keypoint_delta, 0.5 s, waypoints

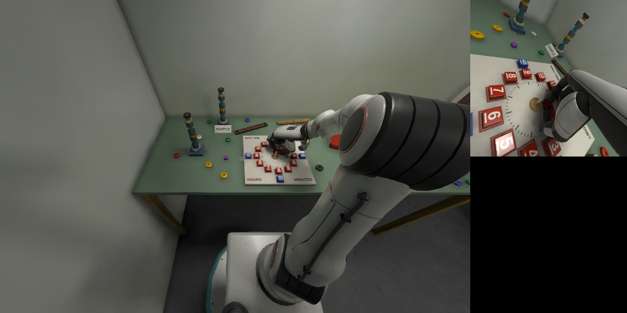R 223 614 543, -3 100 3, -69 -4 73, 10, tips 24 45 154, 25 90 156, 9 62 95, -14 58 85, -31 58 76. Base. Head 0 50. Camera 1410, 0 77 64, 100 0 0

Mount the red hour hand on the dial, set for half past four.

R500474499492499508507500494t501505499i501495498m500500499r500501498l501500499 B500500500 E501500
